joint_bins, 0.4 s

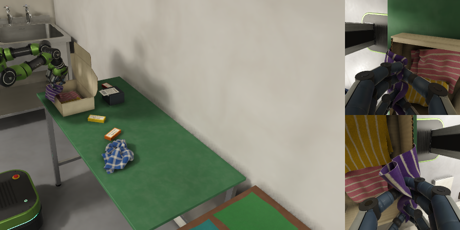R joints -28 9 89 -7 -73 -149, 483 17 120, -25 12 -96, -97 -1 25, 0, tips 0 -2 144, 12 8 145, -12 9 147. L joints -16 3 97 -2 -73 -160, 483 84 120, -24 -12 -96, 97 1 -24, 0, tips 0 4 144, 12 -8 145, -12 -8 147. Torso joints 813. Base. Camera -25 -1835 1071, 53 67 -52, 81 -58 9

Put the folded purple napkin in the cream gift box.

134 144 96 129 147 124 0 128 128 128 128 128 128 128 128 128 132 144 98 129 145 125 0 128 128 128 128 128 128 128 128 128 128 128 128 128
